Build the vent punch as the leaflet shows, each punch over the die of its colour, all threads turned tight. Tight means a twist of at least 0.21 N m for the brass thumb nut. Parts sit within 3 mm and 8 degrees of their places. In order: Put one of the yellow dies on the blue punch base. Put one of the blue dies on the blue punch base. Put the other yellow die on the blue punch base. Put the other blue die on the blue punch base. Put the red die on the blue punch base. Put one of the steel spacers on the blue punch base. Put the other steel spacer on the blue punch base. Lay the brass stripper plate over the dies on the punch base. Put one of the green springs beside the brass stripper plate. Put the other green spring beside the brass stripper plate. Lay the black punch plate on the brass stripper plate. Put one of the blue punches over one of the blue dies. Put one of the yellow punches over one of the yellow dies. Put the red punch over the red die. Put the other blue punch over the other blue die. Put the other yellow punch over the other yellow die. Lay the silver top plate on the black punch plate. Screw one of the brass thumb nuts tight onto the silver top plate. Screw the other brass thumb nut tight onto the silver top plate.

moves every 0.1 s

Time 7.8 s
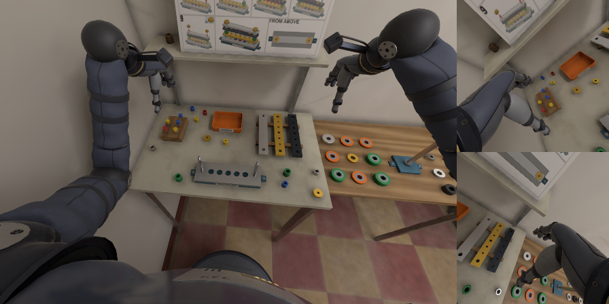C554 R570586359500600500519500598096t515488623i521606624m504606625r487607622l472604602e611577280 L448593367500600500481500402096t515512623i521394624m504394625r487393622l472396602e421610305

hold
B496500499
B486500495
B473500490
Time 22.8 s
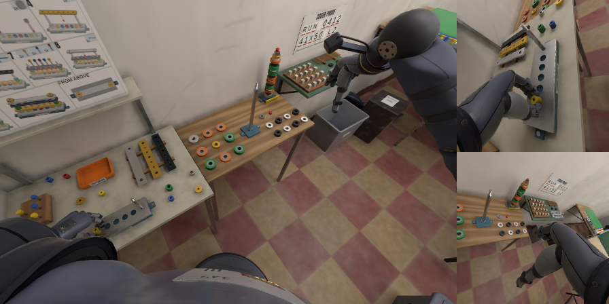C554 R570586359500600500519500598096t515488623i521606624m504606625r487607622l472604602e611577280 L380673288492600504455500411013t515467624i524439625m507439626r490458556l478458551e408611199

L500502500500506500500
hold
Lt501492497r500499499
hold
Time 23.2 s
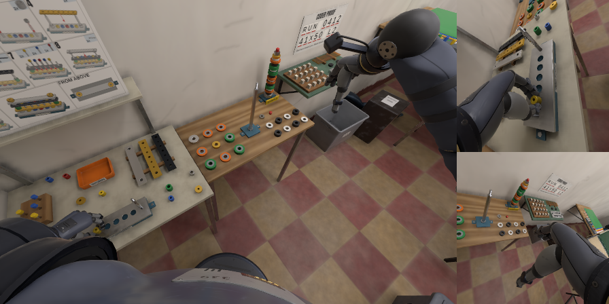C554 R570586359500600500519500598096t515488623i521606624m504606625r487607622l472604602e611577280 L380674288493600505450500413012t515467624i524439625m507439626r490458556l478458551e407610200

hold
Lt501494499i500503500m500503499
Lt500498500i500501500m500501500
Lt500501500i500499500m500499500
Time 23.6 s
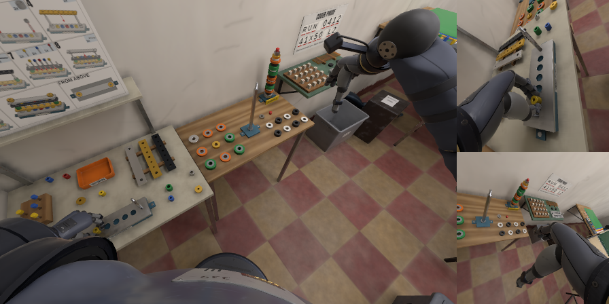C554 R570586359500600500519500598096t515488623i521606624m504606625r487607622l472604602e611577280 L380674288493600505450500413013t515468624i524439626m507439626r490457556l478458551e407610200

Lt500502500i500497500m500498500
Lt500503500i500496500m500496500
Li500495500m500496500
Lt500502500
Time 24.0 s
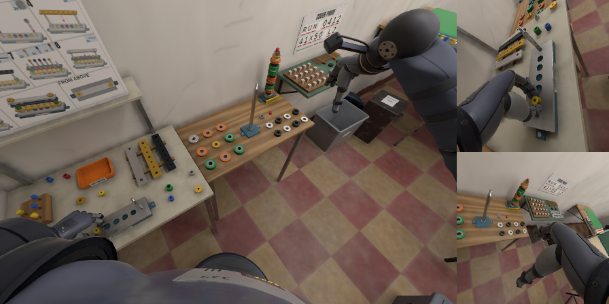C554 R570586359500600500519500598096t515488623i521606624m504606625r487607622l472604602e611577280 L380674288493600504450500413019t515470624i524437625m507436626r490457556l478458551e407610200

Lt500502500i500497500
L500499500
L503492499
L508484498t500505500i500497501m500496500r500501502l500501501
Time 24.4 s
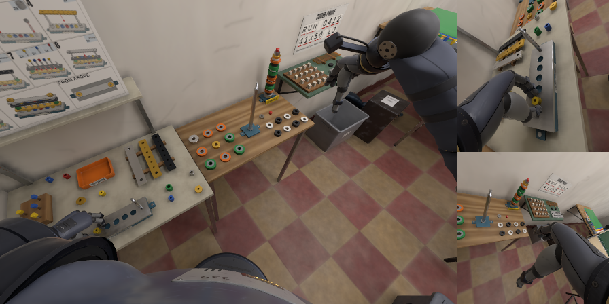C554 R570586359500600500519500598096t515488623i521606624m504606625r487607622l472604602e611577280 L381673288493600504450500413023t515472624i524434625m507434626r490457556l478458551e407610199

L523482498t500504500r500503503l501503503e511497489
L538484499i500497500r500502506l501502505e520499487
L548486501500501500500r500501504l500501503e523501488
L552489504l500500502e523503492
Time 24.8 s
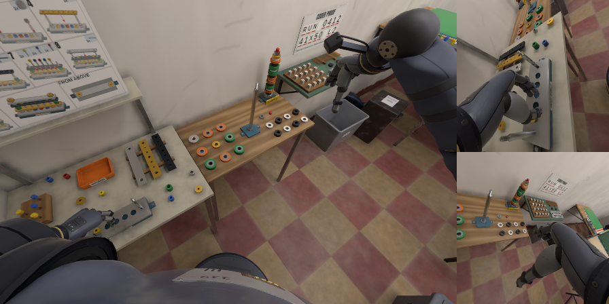C554 R570586359500600500519500598096t515488623i521606624m504606625r487607622l472604602e611577280 L395666288492600505450500414030t515476624i524430625m507431626r490460561l479461555e414609194

L553492508499503498500r500500502l500500502e520507498
L552494512498504497500e506505503
L550497517498504497500r500500502l500500502e487502508
L548501522499505497500r500500502e473502515
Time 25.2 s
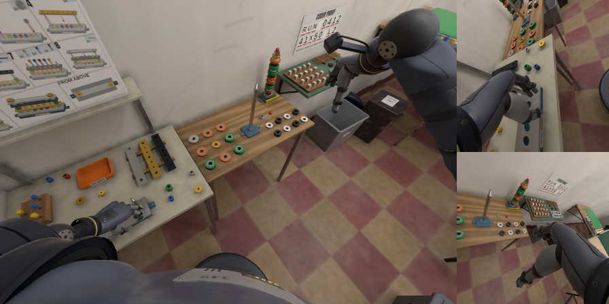C554 R570586359500600500519500598096t515488623i521606624m504606625r487607622l472604602e610577280 L418663292495600502446499416031t515476624i524430625m507431626r490460563l478461557e416611195

L544506529499505497500r500500502l500500502e476513528
L538511535499505497500r500500502
L530515541498504497500l501500501
L522517543499504498500
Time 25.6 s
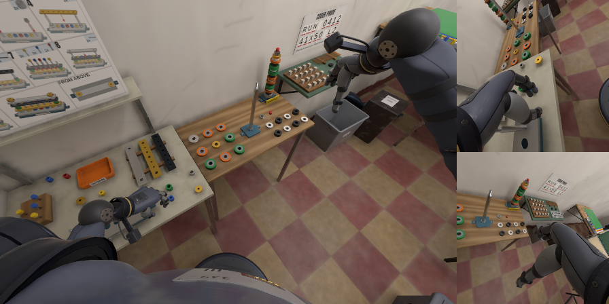C554 R570586359500600500519500598096t515488623i521606624m504606625r487607622l472604602e611577280 L435667307499600500440500420031t515476624i524430625m507431626r490460566l478461559e411620211

L514516538
L507514529500501499500
L503508515
hold
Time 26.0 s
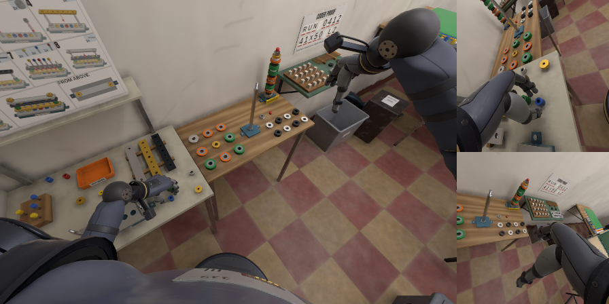C554 R570586359500600500519500598096t515488623i521606624m504606625r487607622l472604602e611577280 L439673319500600499438500422031t515476624i524430625m507430626r490460566l479461559e411626224

hold
hold
hold
L499504501
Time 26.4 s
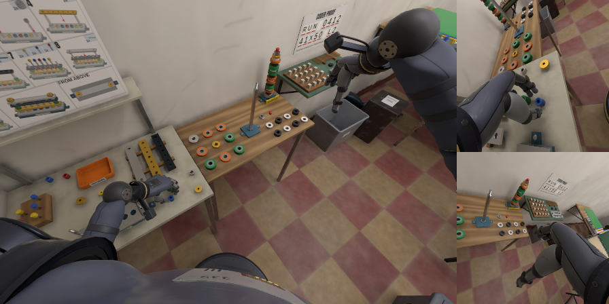C554 R570586359500600500519500598096t515488623i521606624m504606625r487607622l472604602e611577280 L439673319500600500438500422031t515476624i524430625m507430626r490460566l479461559e411626224

L499507501
L500509500
L500509500t500497500i500504500m500503499e506502499
L500507500t500496499i500502500e505502500
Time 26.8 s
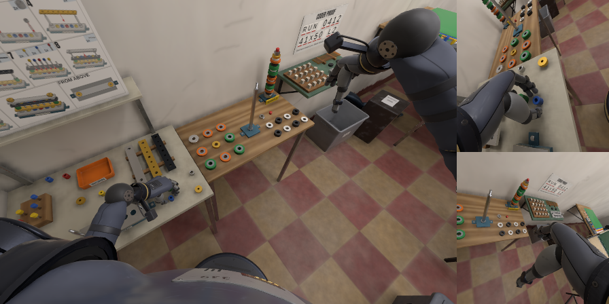C554 R570586359500600500519500598096t515488623i521606624m504606625r487607622l472604602e611577280 L439677319500600500438500422029t515475624i524431625m507431625r490460566l479461559e413627224

L500504500t500498500i500502500
Lt500498500i500501500
L500501500t501494499i500503499m500503499r500500498l500500498
Lt500499500i500501500m500501500r500500501l500500501
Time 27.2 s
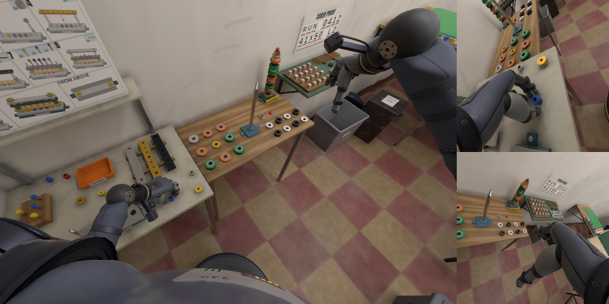C554 R570586359500600500519500598096t515488623i521606624m504606625r487607622l472604602e611577280 L439678319500600500438500422022t515471624i524434625m507434625r490460565l479461559e413627224

Lt500496499i500503500m500502500r500500499l500500499
Lt500498501i500503501m500503501r500500501l500500501
Lt500498501i500504501m500504501
Lt500498501i500505500m500504501
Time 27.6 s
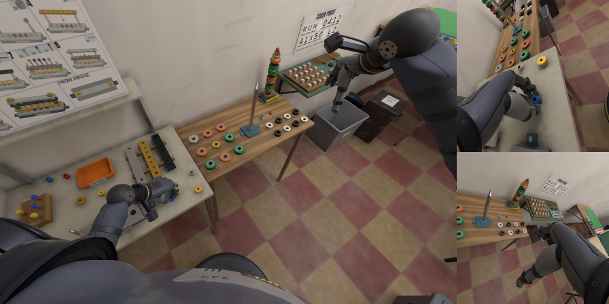C554 R570586359500600500519500598096t515488623i521606624m504606625r487607622l472604602e611577280 L439678320500600500438500422016t515468624i524437626m507437625r490460566l479461559e413627224

Li500504499m500502500
Lt500495499m500501499r500500499l500500499
Lt501493498i499503499m500502499r500500497l501500497
L499499500t501491498i499505499m500503499
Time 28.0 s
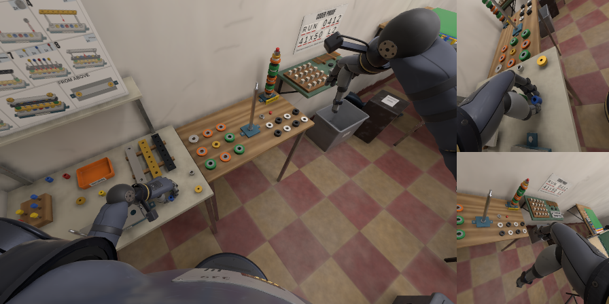C554 R570586359500600500519500598096t515488623i521606624m504606625r487607622l472604602e611577280 L439678320500600500438500422014t515467625i524439626m507439625r490460565l479461558e413627224

L498491500m500504499r500500497l501500497
L494482502t501493498r500500497
L483478505l500500498
L472479509r500499498l500499498
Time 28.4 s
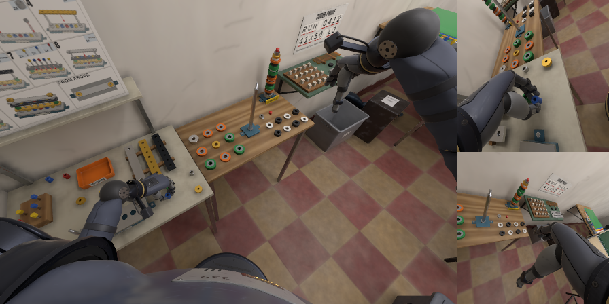C554 R570586359500600500519500598096t515488623i521606624m504606625r487607622l472604602e611577280 L435672321500600500438500422013t515467625i524439626m507440625r490460561l479461555e409626225

L461485510
L454490508e477490507
L451495501t500493498r500499499l500499499e480489501
L453497493e483487494
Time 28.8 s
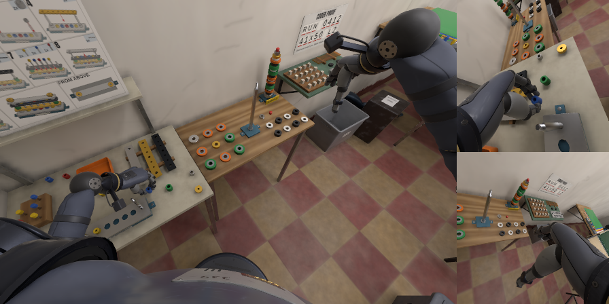C554 R570586359500600500519500598096t515488623i521606624m504606625r487607622l472604602e611577280 L417667323501600500438500422013t515467625i524439626m507440625r490459560l479459553e400621228

L459501482
L468504471
L477507462
L485509459
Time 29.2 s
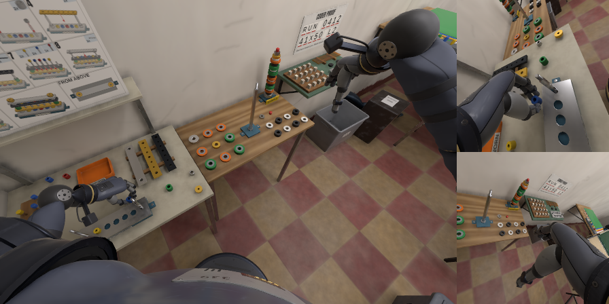C554 R570586359500600500519500598096t515488623i521606624m504606625r487607622l472604602e611577280 L402669312501600500438500422013t515467625i524439626m507440625r490458559l479459553e397615218

L492508465
L496507474
L498504486
hold
